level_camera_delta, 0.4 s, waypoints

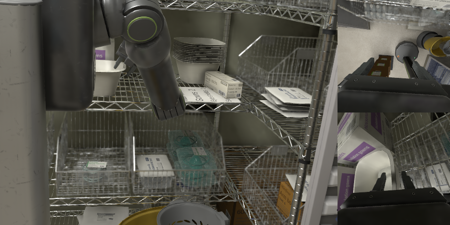R -152 309 1406, -44 70 56, 87 49 7, 44. L -643 123 968, 0 100 0, 99 0 15, 110. Camera 1408, 2 32 95, 100 -6 0

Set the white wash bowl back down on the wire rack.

R551442446499499512500 L501500500500500500500
